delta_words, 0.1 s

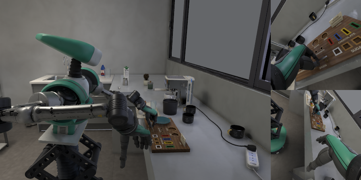R -9 354 511, 0 100 0, 45 0 89, 96, tips 15 -12 123, 21 106 124, 4 106 125, -13 107 122, -28 104 102. L 107 495 1019, 4 100 6, -99 5 -13, 0, tips 15 -39 125, 17 -56 126, 7 -44 65, -10 -42 57, -22 -41 52. Base. Camera 1395, 0 25 97, 100 -1 0

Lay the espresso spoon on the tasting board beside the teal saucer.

R right 0t500500500i500500500r500500500 L left 1 down 1 tipright 1t501491497i501509497m500500501r500501500l500500500 B500500500
